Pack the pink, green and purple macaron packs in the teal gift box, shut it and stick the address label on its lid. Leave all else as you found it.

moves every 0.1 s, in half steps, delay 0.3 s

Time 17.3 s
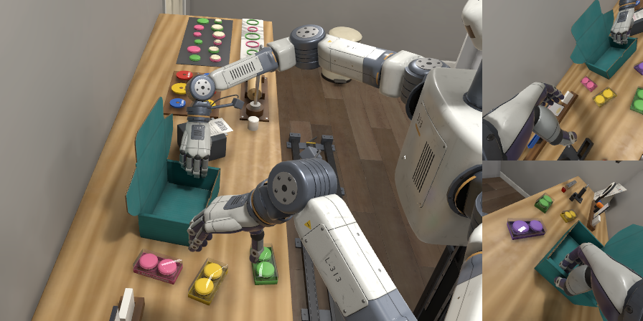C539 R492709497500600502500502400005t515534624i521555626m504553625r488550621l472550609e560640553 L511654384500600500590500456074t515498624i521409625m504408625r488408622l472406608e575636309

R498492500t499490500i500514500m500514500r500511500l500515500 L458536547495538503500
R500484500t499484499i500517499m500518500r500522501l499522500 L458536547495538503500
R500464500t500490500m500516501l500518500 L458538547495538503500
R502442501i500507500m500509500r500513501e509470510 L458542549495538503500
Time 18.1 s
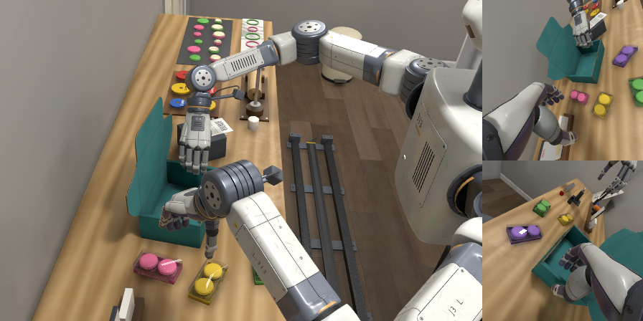C539 R493700497500600502500502400041t515518624i521574625m504574625r488574622l472573609e561637554 L495668402495600493557497418074t515498624i521409625m504408625r488408622l472406608e559644322

R563408524498520500500e573466549 L461546546494538501500
R568414525500518500500e576470544 L461550544495538503500
R568416525500518500500 L462550542495538503500
R571416524500518498500 L466554541495538503500
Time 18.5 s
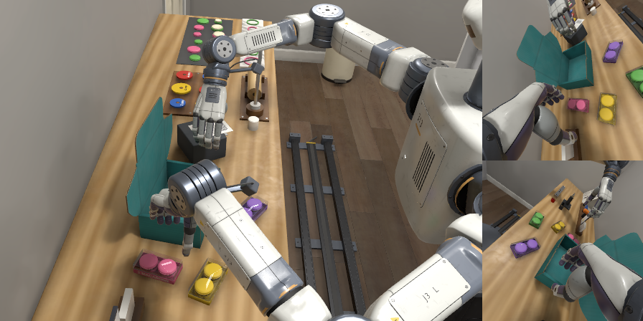C539 R503680501500600501487501401040t515519624i521575626m504574625r487575622l473577610e571628563 L486677411492599491533494406074t515498624i521409625m504408625r488408622l472406608e550647333

R572416526498518499500 L470554538495538503500
R572418528498518499500 L471558535493538504500e478506565
R572416526500518500500 L474560531492538502500
R569418525500518500500 L479558525493536504500
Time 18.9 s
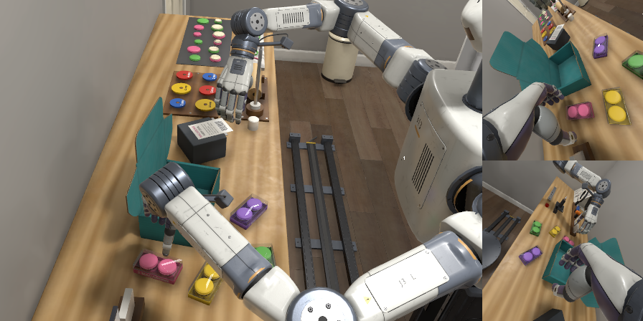C539 R517663506500600501475501403040t515519624i521575626m504574625r487575622l473577610e587623572 L479688420488599490507491401074t515498624i521409625m504408625r488408622l472406608e544651346

R567420523500518500500 L486554518495530503500
R560428521500518498500 L492542510497524503500
R540454513 L497526503498514500500
R515482505500504498500
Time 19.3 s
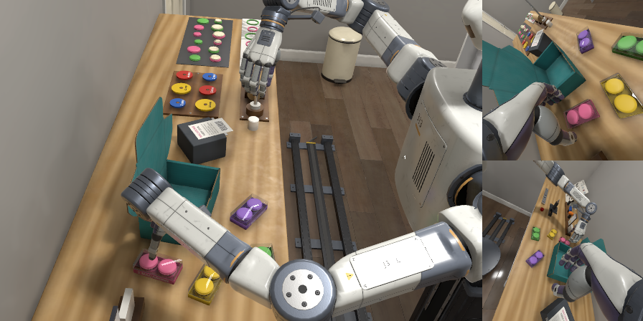C539 R531647512499600500462500407040t515519624i521575626m504574625r487575622l473577610e601623576 L474700426484598489482486403074t515498624i521409625m504408625r488408622l472406608e539653359

hold
hold
L500500500
hold
